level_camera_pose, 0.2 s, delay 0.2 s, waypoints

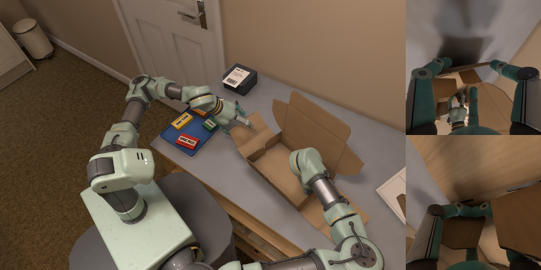R 276 972 473, 33 94 13, -90 27 35, 1, tips 0 -9 131, 4 0 131, -12 1 133. L 34 875 709, 58 81 13, 10 -23 97, 76, tips 0 43 145, 44 -28 148, -37 -21 144. Base. Camera 978, -11 79 60, 99 14 0
R569743368533594513410527535001t500500500i500500500m500500500 L509719427558581513510477597076t500500500i500500500m500500500 B500500500

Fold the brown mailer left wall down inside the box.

R569747368534593514410528535000t500512492i485494486m520494485 L514707421562577511470510595068t500500499i492506497
